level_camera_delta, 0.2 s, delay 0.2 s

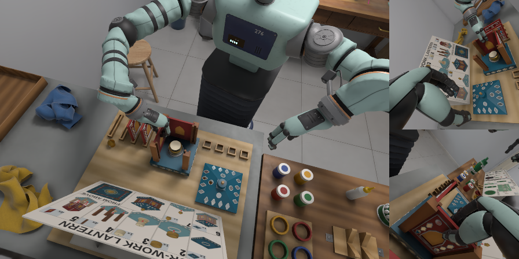R -68 597 330, 2 100 -3, 97 -2 -25, 3, tips 13 31 105, 18 47 106, 3 47 105. L 244 439 232, 0 100 0, 94 0 34, 39, tips 12 -14 105, 18 -65 106, 3 -65 106. Base. Camera 1543, 6 87 50, 100 -7 0

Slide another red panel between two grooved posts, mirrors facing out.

R500500500500500500509t500495500i500506500m500506500 L500500500500500500501t500500500 B500500500
